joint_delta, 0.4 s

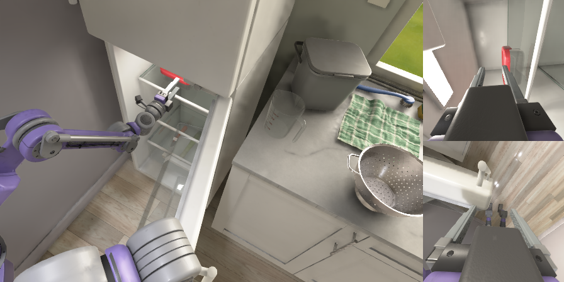R joints -28 27 59 -4 82 29, 471 73 1107, 0 0 -100, 0 -100 0, 80. L joints 48 52 132 77 -17 -159, 440 838 888, 44 90 0, 0 -1 -100, 40. Torso joints 249. Camera 488 1 1685, 10 58 -81, 99 -1 11

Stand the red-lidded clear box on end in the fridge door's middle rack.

L488584452496497503500
